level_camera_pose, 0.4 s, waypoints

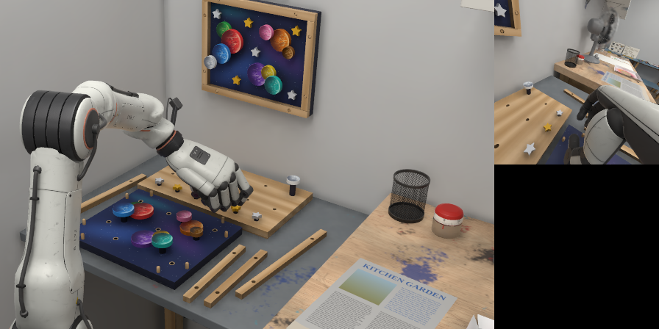R -31 797 1355, 18 94 28, 91 -5 -40, 20, tips 24 37 155, 24 96 156, 9 61 105, -14 57 94, -30 56 85. Base. Camera 886, 2 46 89, 100 -3 0
R492699589518594528591495460020t500500500i500500500m500500500r500500500l500500500 B500500500

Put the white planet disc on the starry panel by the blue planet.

R522700615504596529600495501019t500501500i500500501m500500501r500501500
